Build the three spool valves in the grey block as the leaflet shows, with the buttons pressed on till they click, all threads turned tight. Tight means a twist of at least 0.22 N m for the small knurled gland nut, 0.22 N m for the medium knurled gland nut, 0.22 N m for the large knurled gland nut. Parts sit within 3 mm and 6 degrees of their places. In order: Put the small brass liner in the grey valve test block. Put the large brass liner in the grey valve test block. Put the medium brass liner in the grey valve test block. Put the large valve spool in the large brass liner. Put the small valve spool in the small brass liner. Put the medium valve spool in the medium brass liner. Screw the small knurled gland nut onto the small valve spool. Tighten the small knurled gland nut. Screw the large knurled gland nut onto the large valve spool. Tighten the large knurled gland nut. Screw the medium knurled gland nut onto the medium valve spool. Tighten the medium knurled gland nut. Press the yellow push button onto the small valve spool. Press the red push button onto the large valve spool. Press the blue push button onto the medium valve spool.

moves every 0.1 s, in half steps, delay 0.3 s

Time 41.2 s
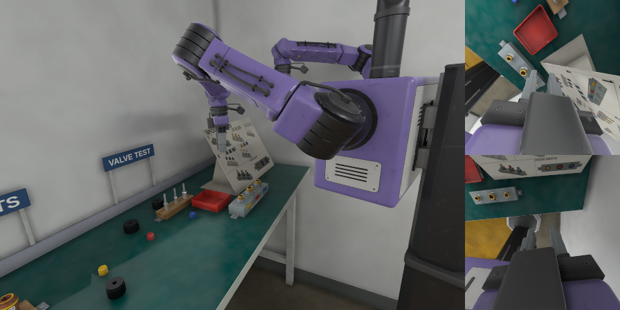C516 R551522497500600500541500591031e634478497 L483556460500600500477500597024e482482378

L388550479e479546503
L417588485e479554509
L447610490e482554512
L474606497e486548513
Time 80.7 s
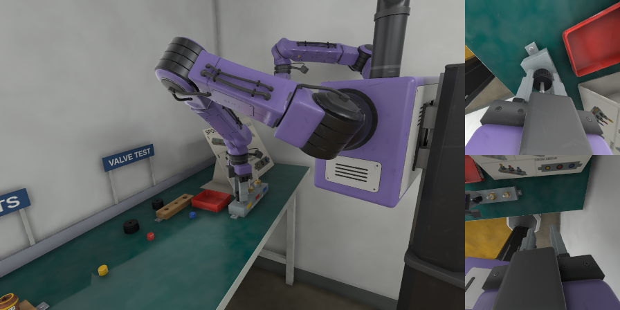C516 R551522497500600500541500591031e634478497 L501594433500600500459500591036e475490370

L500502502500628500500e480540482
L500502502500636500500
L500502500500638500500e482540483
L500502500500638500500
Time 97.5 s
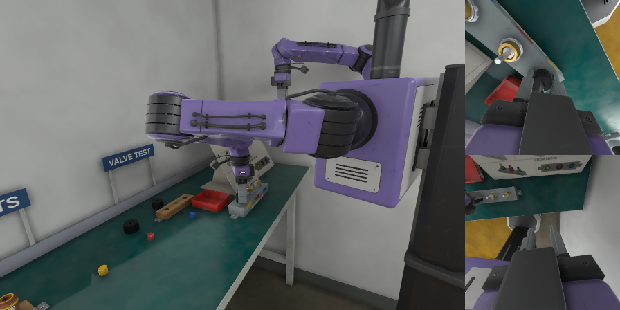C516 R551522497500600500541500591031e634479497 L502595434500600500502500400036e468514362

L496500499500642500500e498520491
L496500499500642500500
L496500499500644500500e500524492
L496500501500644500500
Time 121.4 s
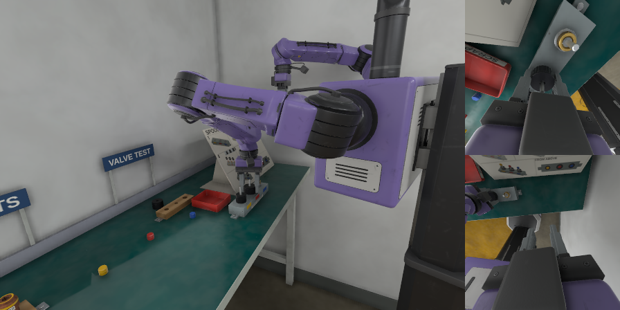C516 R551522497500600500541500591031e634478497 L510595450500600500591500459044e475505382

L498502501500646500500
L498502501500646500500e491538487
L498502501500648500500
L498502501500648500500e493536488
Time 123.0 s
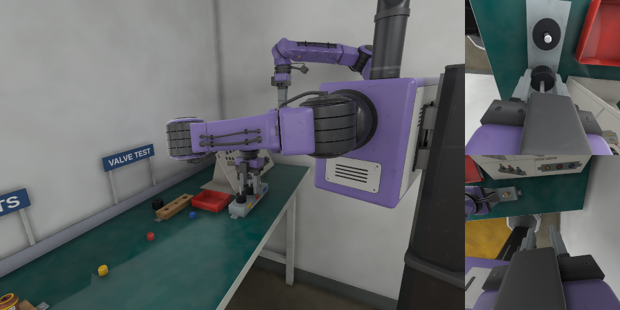C516 R551522497500600500541500591031e634479497 L511595450500600500424500565044e472527377

hold
L498500500500500500500
hold
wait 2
L498500500500448500510
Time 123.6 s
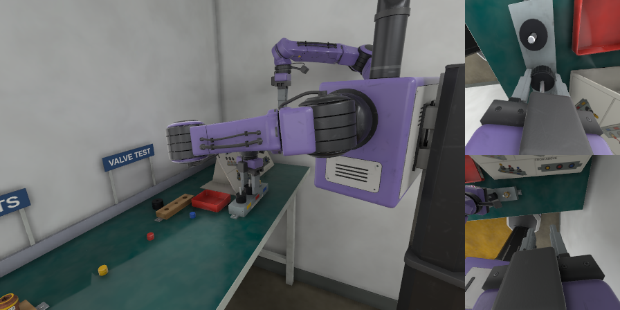C516 R551522497500600500541500591031e634478497 L511595450500600500433500575044e472529377

L498502500500398500500e499480504
L498500500500362500500
L498500500500354500500e499474504
L498498500500352500500
L500500500500352500500e500472506
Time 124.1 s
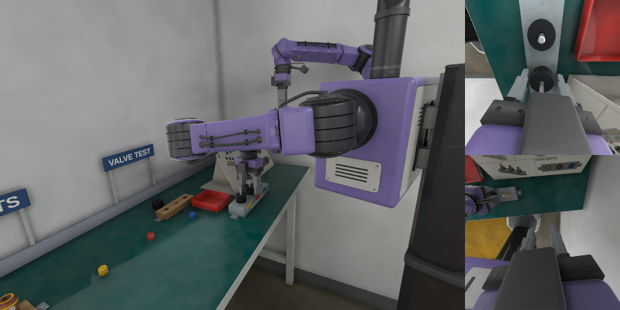C516 R551522497500600500541500591031e634478497 L511595450500600500417500556054e472527377

L498500500500352500500e500470506
L498500500500354500500e501476504
L499498498500352500500
L499500498500352500500e503470505
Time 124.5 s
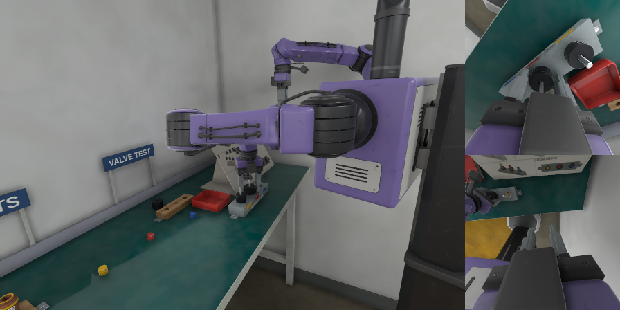C516 R551522497500600500541500591031e634479497 L510595450500600500405500470054e472522378

L500500498500352500500
L500500498500354500500e505468505
L500498498500354500500
L501500496500352500500e506470508
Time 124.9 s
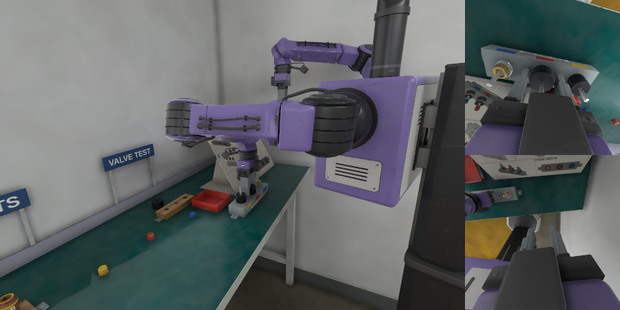C516 R551522497500600500541500591031e634478497 L510595450500600500464500407054e472516379

L502498499500352500500
L502500499500352500500e510466511
L502500499500352498500
L502500500500352498500e513466512
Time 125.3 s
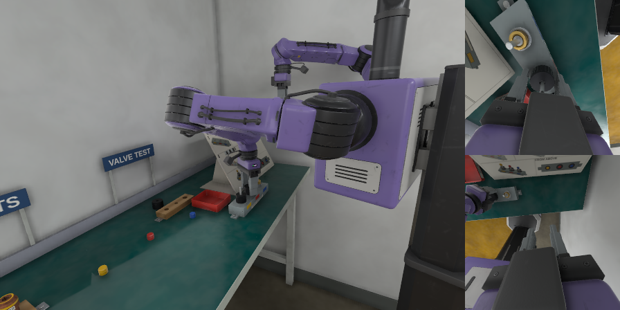C516 R551522497500600500541500591031e634479497 L510596450500600500550500413054e473510380

L502498500498352500500
L502500500498354500500e519460515
L500498500500354500500
L502500500500370500500e519464513
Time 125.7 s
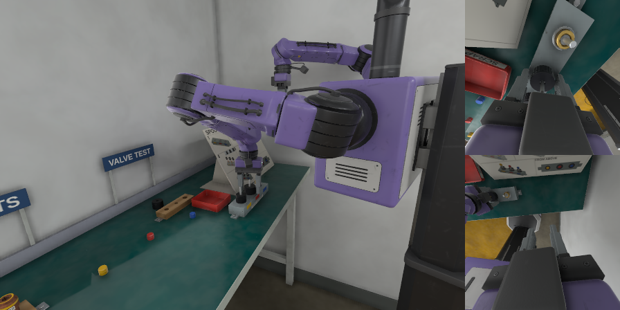C516 R551522497500600500541500591031e634478497 L510595449500600501599500485054e475504382

L500498500500452500500
L498500500500546500479e489520493
L498500500500616500500
L497502497500640500500e476546481
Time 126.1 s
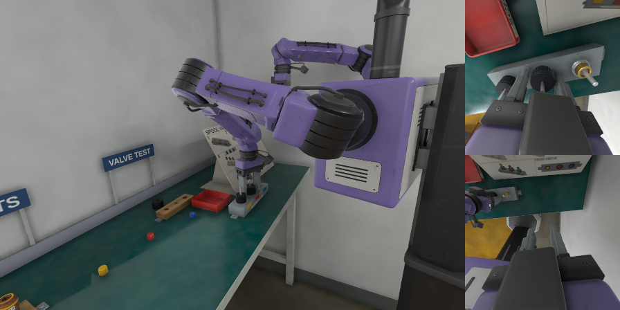C516 R551522497500600500541500591031e634478497 L511595450500600500575500566054e479496385

L496500499500646500500
L496500499500648500500e480546482
L496500499500648500500
L496500499500648500500e486540484
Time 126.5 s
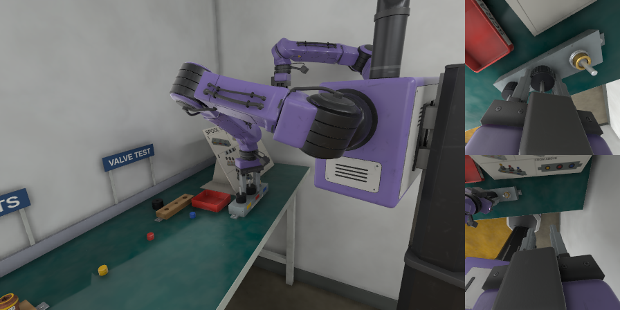C516 R551522497500600500541500591031e634478497 L511595450500600500596500527044e477500384

L498500500500646500500
L498500501500646500500e489538487
L498500501500646500500
L498500501500648500500e491540487
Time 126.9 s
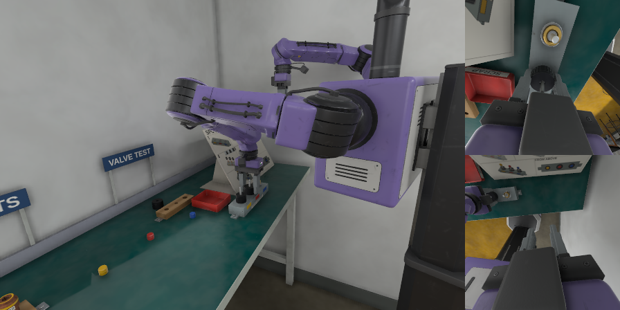C516 R551522497500600500541500591031e634478497 L510595450500600500581500442044e474507381

L498500501500648500500
L500500502500648500500e494540492
L500500500500646500500
L500500500500646500500e496534491
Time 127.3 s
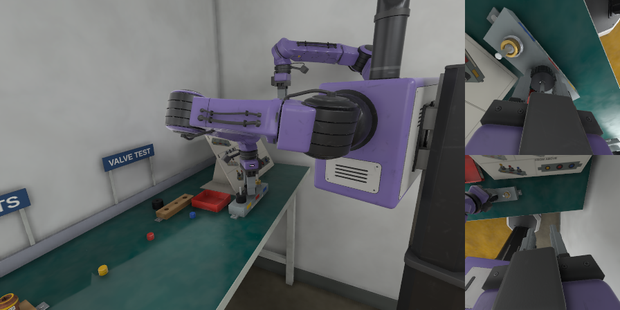C516 R551522497500600500541500591031e634479497 L510595450500600500506500400044e472514380

L500502500500646500500
L500502500500648500500e498534491
L500502498500648500500
L500502498500648500500e501532496
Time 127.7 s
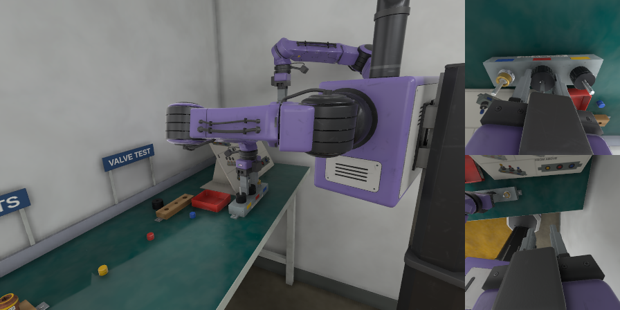C516 R551522497500600500541500591031e634478497 L510595450500600500426500433044e472520379

L500502498500646500500
L500502498500638500500e500532492
L500500498500598500500
hold
